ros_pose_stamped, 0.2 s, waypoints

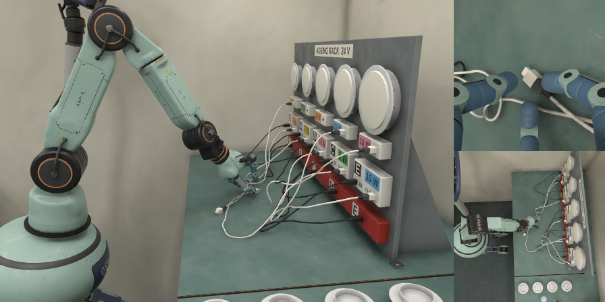R 482 125 834, 60 31 -74, -66 -34 -67, 26, tips 0 -21 147, 18 11 146, -19 11 147. Base. Camera 349 -893 1252, 6 96 -29, 100 -7 -4
pose: {position: {x: 0.4818, y: 0.1247, z: 0.8345}, orientation: {x: -0.797, y: 0.485, z: -0.188, w: 0.307}}
gripper: {position: 0.0262}
thumb: {thumb_x: 0.0000, thumb_y: -0.0209, thumb_z: 0.1466}
index: {index_x: 0.0181, index_y: 0.0107, index_z: 0.1461}
middle: {middle_x: -0.0185, middle_y: 0.0106, middle_z: 0.1470}
base: {forward: 0.0000, left: 0.0000, turn_left: 0.000}

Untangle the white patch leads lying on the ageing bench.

pose: {position: {x: 0.4894, y: 0.1283, z: 0.8268}, orientation: {x: -0.797, y: 0.485, z: -0.189, w: 0.307}}
gripper: {position: 0.0264}
thumb: {thumb_x: 0.0000, thumb_y: -0.0203, thumb_z: 0.1464}
index: {index_x: 0.0181, index_y: 0.0106, index_z: 0.1461}
middle: {middle_x: -0.0190, middle_y: 0.0105, middle_z: 0.1463}
base: {forward: 0.0001, left: 0.0000, turn_left: 0.000}
